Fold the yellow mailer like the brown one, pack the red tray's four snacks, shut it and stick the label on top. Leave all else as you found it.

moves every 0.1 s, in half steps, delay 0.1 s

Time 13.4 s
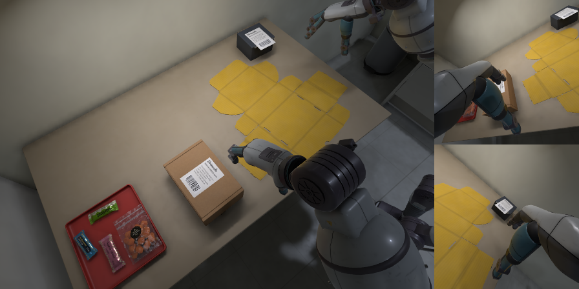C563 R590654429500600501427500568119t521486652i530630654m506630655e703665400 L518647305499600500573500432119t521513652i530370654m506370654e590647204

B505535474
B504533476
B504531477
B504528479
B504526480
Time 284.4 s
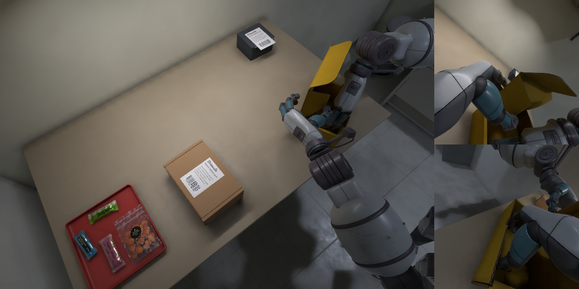C563 R597689373490599506447500415090t519502653i530614654m506613655e722644412 L563658363545532584589496454076t521498652i529401654m506402654e622665209

L478506470
L480508476
L479502475499502497500
L472496465499504497500t500498500
L468490455t500498500
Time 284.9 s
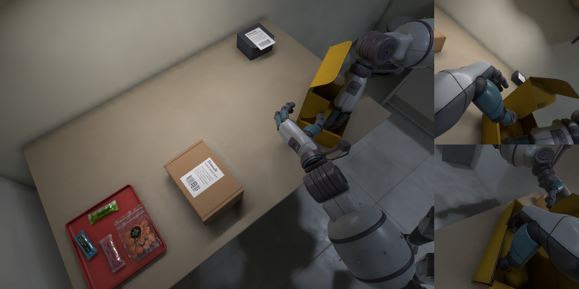C563 R597689373490599506447500415090t519502653i530614654m506613655e722644412 L558658355545531583588496453069t521491653i529401654m506402654e621664204

L475492464t500497500
L486496478t500497500
L494500495t500497500
L496502500t500497500
Lt500497500
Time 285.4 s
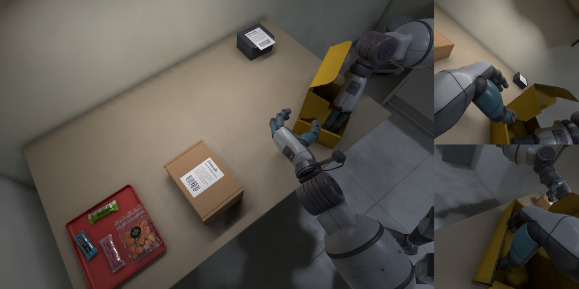C563 R597689373490599506447500415090t519502653i530613654m506613655e722644412 L555657349546531583588496453066t522488653i529401654m506402654e620662200

Lt500497500
R503512503 L500502500499502502500t500501500i500496501m500496501
R507476503i500500501m500501500 L502500495497512512500t500506500i500493501m500492501
R514430502t502498500i500501501m500502500 L508496488494522523500t500509500i500490500m500489500
R525394503t501497500i500502500m500503500 L513492482491526529500t500511500i500490500m500489500
R539392502 L518492480491528529500t500507500i500492500
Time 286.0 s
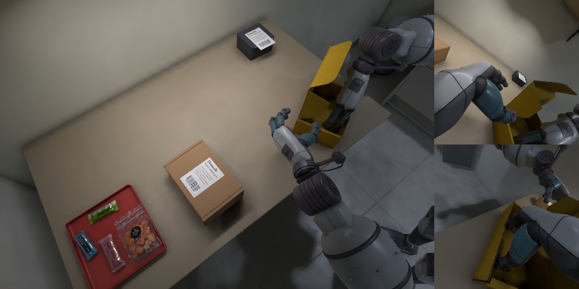C563 R598683373491599506447500415091t521503653i530614655m506614655e723641414 L555657348549537579584502446076t522491653i529394655m506394655e618661200

R546406514 L519494478492530532500
R546422530 L518494480491532533500
R549450557 L517496481490532533500
R551476581 L516496483490530531500e475470497
R555490596 L516496483491528529500
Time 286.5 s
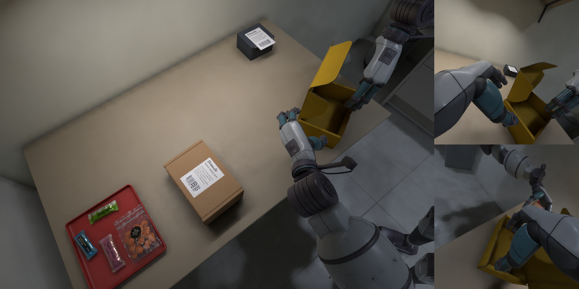C563 R609660379490599506447500415095t521500653i530616654m506616655e732631421 L560656341554558561564519426090t522498653i529386655m506387655e613655199

R556492598 L516492483491528529500
R552494594496504498500 L520494480490530531500
R542496585493510497500e557466515 L520494480491532533500
R521494574482520496500e542476510 L520494480490530531500
R504494559472532498500 L519494482491530529500
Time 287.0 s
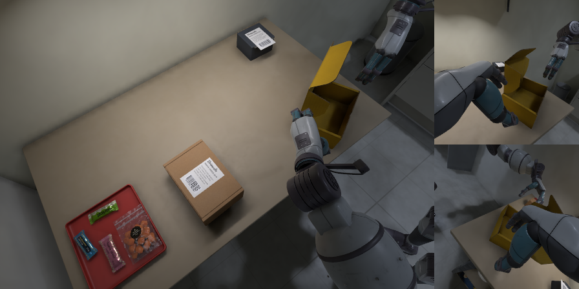C563 R624658405491600502443497418095t521500653i530616654m506616655e751621427 L565655335547579540533527409090t522498653i529386655m506387655e607647198

R493494549464540497500 L517496481491528529500
R489496543461542498500 L519494482491528529500
R487496543461542498500 L522496481490530531500
R487498543461544498500 L523496480490532533500
R489498543461544500500 L523496480490530533500
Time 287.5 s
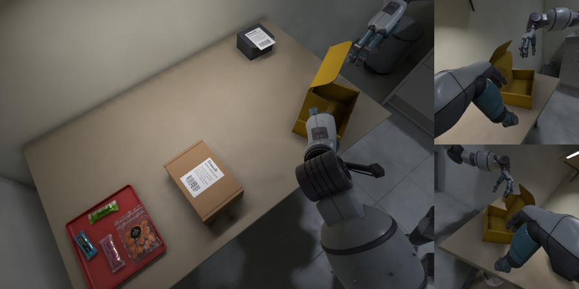C563 R622656416488595473418475448095t521500653i530616654m506616655e757622425 L570654329531592523501524403090t522498653i529386655m506387655e603641197

R490498542461544500500 L523494480490530531500
R491498540461544498500 L523496480491528529500
R488498541461542498500e527502495 L522496481491528529500
R480500539460540497500 L524498482491530529500
R467504538459536494500 L525498483490530531500
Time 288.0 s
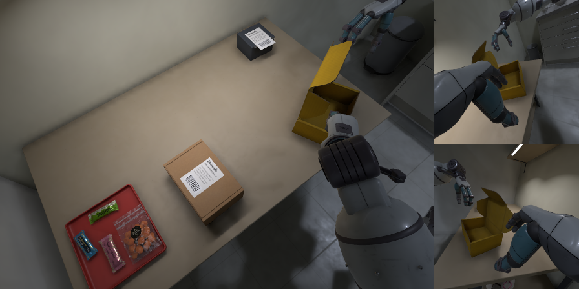C563 R618654426474581448406466495095t521500653i530616654m506616655e763624424 L575653324508599510470512405090t522498653i529386655m506387655e599635196

R440514534457528489500 L527502499493524525500
R412520534455518484500 L529502522494518519500
R391524532454512481500 L534508551496510509500e488494545
R385524531454512481500 L535508573498504504500
R386524529454512481500 L537508583
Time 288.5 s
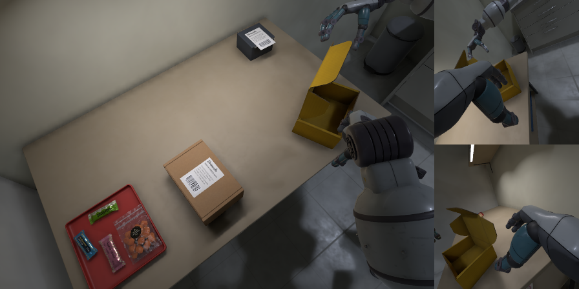C563 R599657435470558424405483525095t521500653i530616654m506616655e737634420 L582654329491600505454500411090t522498653i529386655m506387655e597633203

R390522525455510482500e352504472 L542508585
R399520509461508484500e367496473 L541508589
R414516487468508488500e401496472 L537512592
R443512446482506492500 L533520596
R472502417 L530528597
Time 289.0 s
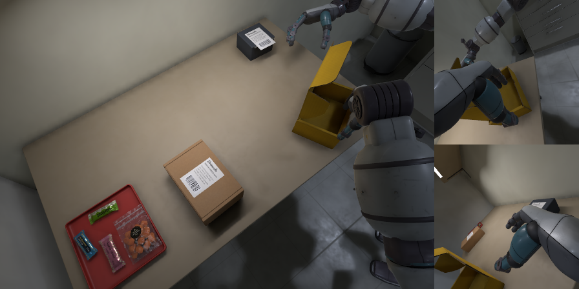C563 R575662437469532411406505534095t521500653i530616654m506616655e710635414 L591657349491600504453500412090t522498653i529386655m506387655e597635220

R496502432501502498500 L523550581
R501498470 L512572556
L498596528
R497504497500498500500 L491610511
L490602502
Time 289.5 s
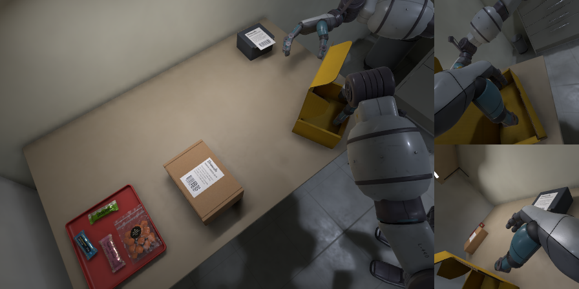C563 R572662426468530410407508536095t521500653i530616654m506616655e713639413 L595674368491600504453500412090t522498653i529386655m506387655e603643236

L496584500e518526495
L498558499
L498540499
L499530497
hold
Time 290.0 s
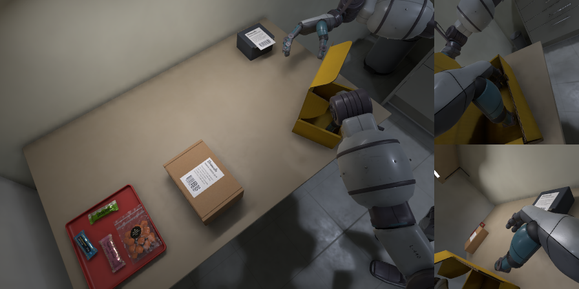C563 R572661425469530410407508535095t521500653i530616654m506616655e713638412 L594688368491599506453501412091t521498653i529387655m506387655e606647235

Lt501499500
Li501499500
Li501499499
R497500503 Lt501498500
R496500505 Li502499499
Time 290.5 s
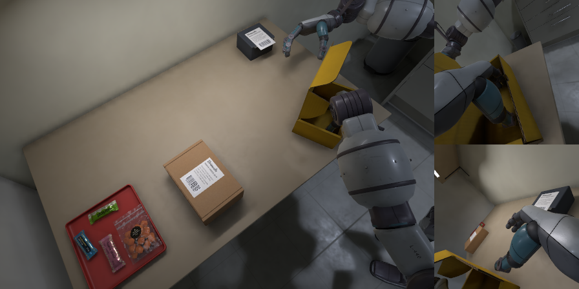C563 R572661425469530410407508535095t521500653i530616654m506616655e713639412 L594688368491599505453501411091t521499653i529387654m506387655e606647236

R496500505 L497530497i502499500
R496500505 Lm499499500
Lt501497501
Li501499501
hold
